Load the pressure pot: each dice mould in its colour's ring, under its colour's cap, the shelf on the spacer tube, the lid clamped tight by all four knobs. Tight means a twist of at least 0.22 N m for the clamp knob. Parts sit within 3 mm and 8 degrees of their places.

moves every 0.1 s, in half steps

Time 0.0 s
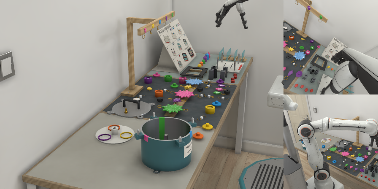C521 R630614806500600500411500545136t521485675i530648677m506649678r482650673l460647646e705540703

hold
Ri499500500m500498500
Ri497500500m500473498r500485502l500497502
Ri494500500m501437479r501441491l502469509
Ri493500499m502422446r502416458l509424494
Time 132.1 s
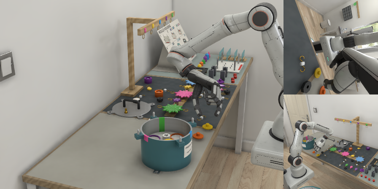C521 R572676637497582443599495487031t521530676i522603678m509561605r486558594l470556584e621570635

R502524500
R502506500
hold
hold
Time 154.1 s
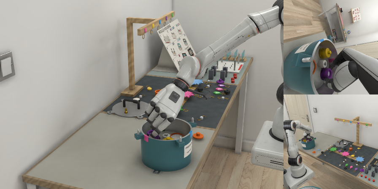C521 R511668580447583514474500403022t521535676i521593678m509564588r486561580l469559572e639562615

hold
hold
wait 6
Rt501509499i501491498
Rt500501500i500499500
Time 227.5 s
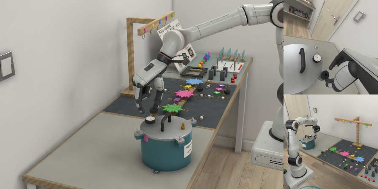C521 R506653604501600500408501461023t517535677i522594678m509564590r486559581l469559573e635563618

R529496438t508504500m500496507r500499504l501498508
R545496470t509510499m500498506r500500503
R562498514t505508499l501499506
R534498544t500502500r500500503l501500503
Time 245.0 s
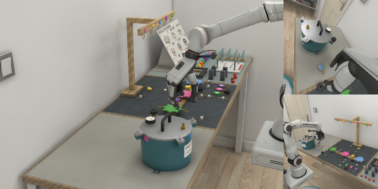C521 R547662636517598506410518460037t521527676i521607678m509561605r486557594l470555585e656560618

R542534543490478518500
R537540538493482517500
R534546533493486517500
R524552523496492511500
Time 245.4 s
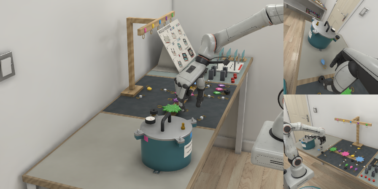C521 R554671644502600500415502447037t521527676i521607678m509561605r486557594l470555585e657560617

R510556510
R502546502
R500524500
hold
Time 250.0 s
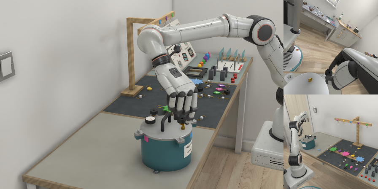C521 R534641552500600501565500424013t521544676i522591678m509564589r485561580l469559572e609576604

R494536466498488500500
R498544489
R502532500
R504512501
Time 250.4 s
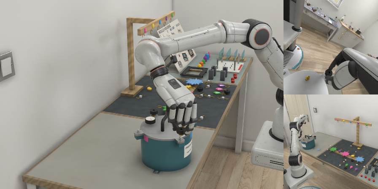C521 R534648549501600501568500427013t521544676i522591678m509564589r485561580l469559572e605579601

R502500500
hold
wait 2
R501500504
R499504506
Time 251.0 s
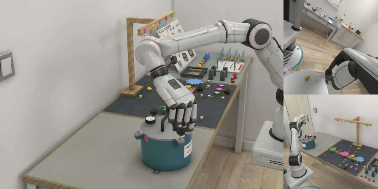C521 R534649549500600500568500427013t521544676i522591678m509564589r485561580l469559572e605579601

R499506504
R500508502
R502508500
R504508501
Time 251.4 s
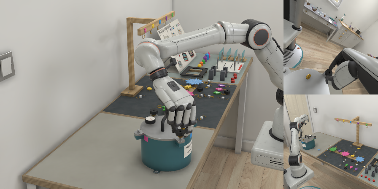C521 R533651550501600500568500427013t521544676i522591678m509564589r485561580l469559572e605579601

R502506500
R502506500500506502500
R502504502500538502500
R503498505500570502500
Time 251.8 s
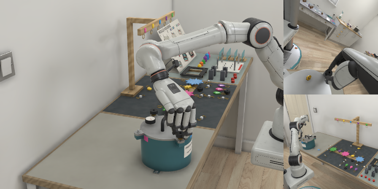C521 R533652550500600500558500419013t521544676i522591678m509564589r485561580l469559572e608577603

R503498505498588502500
R504498503498596502500
R504498503497594504500
R504498503499584504500
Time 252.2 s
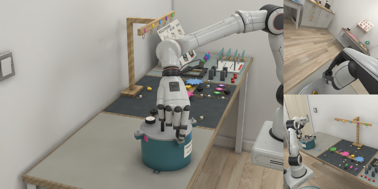C521 R533653550502600500503500400013t520544676i522591678m509564589r485561580l469559572e626566609

R504496503499576504500
R504496503499552504500
R504498503499530504500
R502498502499512504500
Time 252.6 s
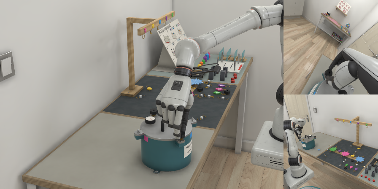C521 R533653550501600500455500411013t520544676i522591678m509564589r485561580l469559572e638562612

Rt503515495
hold
hold
R505498505t501508498i501491498
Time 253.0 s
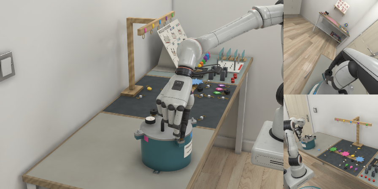C521 R533653550500600499454499411013t521544676i522591678m509564589r485561580l469559572e639562612

R506498511t499500500i500500501
R490500531t499499501i500501500
R471500543502500498500t499497500i500500499
R460502506t500496500i501498498
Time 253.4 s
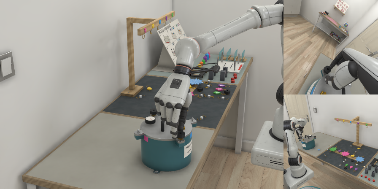C521 R531652555500600500454499411016t521543676i522597679m509564589r485561580l469559572e638562613

R466502456t500496500
R504500448t501495500i500501500m500498506r500500504l500499502
R544498466i499501501m500497510r500499506l501497508
R561494469t502497501m500498510r500498504l500499505
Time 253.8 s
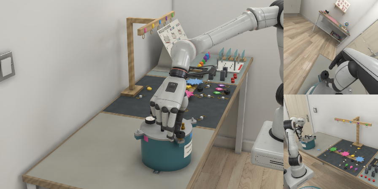C521 R528653548501600501454501411020t516537676i523595677m509563592r485561582l469559573e635563611

R562496467t508502500m500500507r500499503l501499504
R555498503t510509500r500500503l501500502
R540498547t505508500r500500503l501499504
R499496555t500502500m499500502r500500503l501498504
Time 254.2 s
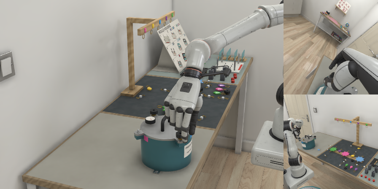C521 R540653547500600501454500411021t523537677i522596678m509562601r486560587l469557579e645561613

R462498539t498500500m499500503r500500503l501499504
R444502534500500498500r500500503
R442502537t499499500i499495499m500500502r500499502
R451502498i499491498r500499502
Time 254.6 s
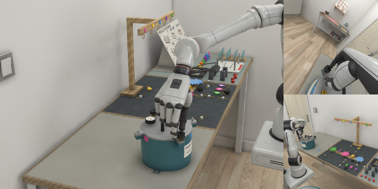C521 R531653555500600500455500411022t522538677i522600679m509562604r486559591l470555584e638562613

R465500452i500493498
R505500446i500499500r500499502
R544498466m500500501l500500501
R559494469r500499501
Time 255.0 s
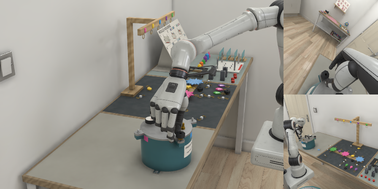C521 R528653548501600501454501411022t517535677i522596678m509562604r486558593l470556584e635563611

R560496467t507504500
R555496503t508510499
R539498549t504508499
R501498557t500501500
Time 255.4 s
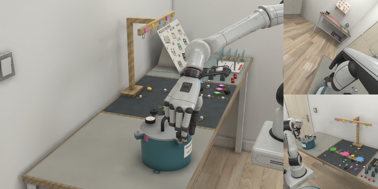C521 R541653548500600500454500411020t523538677i522596678m509561605r486557593l469555585e645561613

R462500537
R445500532
R442502537t499499500i499495499
R451502500i499491498
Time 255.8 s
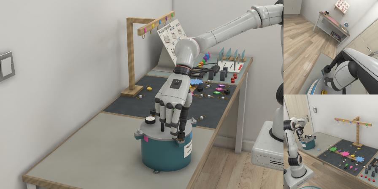C521 R531653555500600500455500411022t522537677i522600679m509561605r486557593l469555585e638562613

R467498453i499494499
R503498445i500499500
R542498463
R561496469i500501500
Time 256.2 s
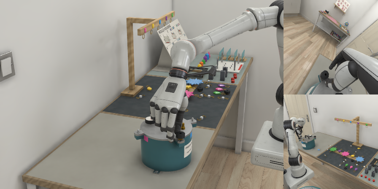C521 R528653548501600501454501411022t518535677i521595678m509561605r486557593l469555585e635563610

R562498467t506504500
R555498503t508510499
R544498547t504508499
R525496548t501501500
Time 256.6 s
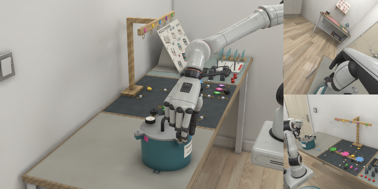C521 R541653548500600500454500411020t523538677i522596678m509562605r486557593l469555585e645561614

R510498520t499499500
hold
R502500500
R498498502
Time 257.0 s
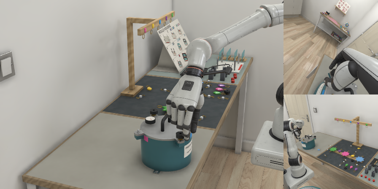C521 R542653550500600500454500411020t522537677i522596678m509562605r486557593l469555585e647561614

R475498511t499500500
R453500521
R445500532
R442500537i499495499
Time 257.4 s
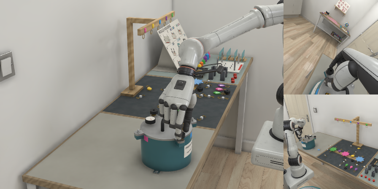C521 R534653553500600500455500411024t521537677i521604679m509562605r486557593l469555585e640562613

R451500500i500491499
R465500452i500494499
R505500446i500499500
R542498463
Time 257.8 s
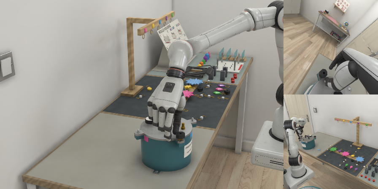C521 R527654548501600501454501411020t520537677i521595678m509561605r486557593l469555585e633564610

R559492471
R561496469t507504500
R556498503t509510499
R542498547t506509499
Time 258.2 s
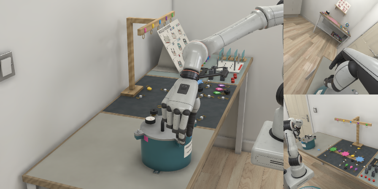C521 R538653544500600500454500411023t521534677i522596678m509561605r486557593l469555585e642562612

R499496555t501502500
R462498537t499499500
R444500534t498498500
R444502538
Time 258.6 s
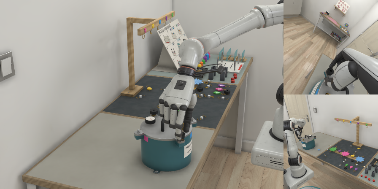C521 R536653552500600499455500411023t523538677i522602679m509562605r486557593l469555585e640562613

R451502500t499499500i500491499
R465500452i500494499
R503498445i499498500
R542498463i500501500
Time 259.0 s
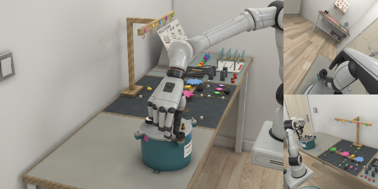C521 R527654548501600501454501411021t520536676i521595678m509561605r486557593l469555585e633564610

R561494471i500501500
R561496469t506505500
R555498503t508510499
R540498547t504509499
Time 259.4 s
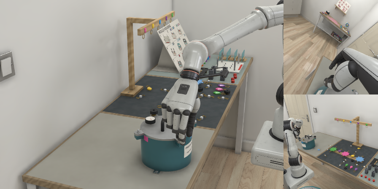C521 R539654545500600501454501411021t522536677i522596678m509562605r486557593l469555585e642562612

R501496557t501501500
R462498539t499499500
R444500534t498498500
R444502538i499495499
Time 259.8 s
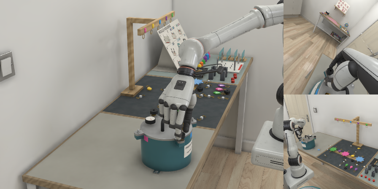C521 R534653553500600499455500411024t522537676i522603679m509562605r486557593l469555585e640562613

R451502498i499491499
R465500452i500494499
R503498445i500499500
R542498463
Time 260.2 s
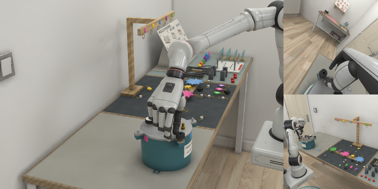C521 R527654548501600501454501411020t520537676i521595678m509561605r486557593l469555585e633564610

R561494469
R562496467t507504500
R556498503t509510500
R546498548t506509499
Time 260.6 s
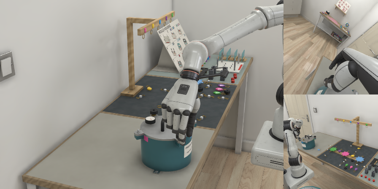C521 R539654545500600501454501411022t522536677i522596678m509561605r486557593l469555585e642562612

R525496548t501502500
R509498518t499499500
Rt498498500
hold
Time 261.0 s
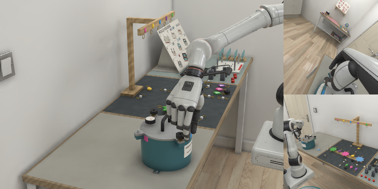C521 R542654550500600500454500411020t522537677i522596678m509561605r486557593l469555585e646561614

R504498503
Rt499500500
R488498508
R462498515
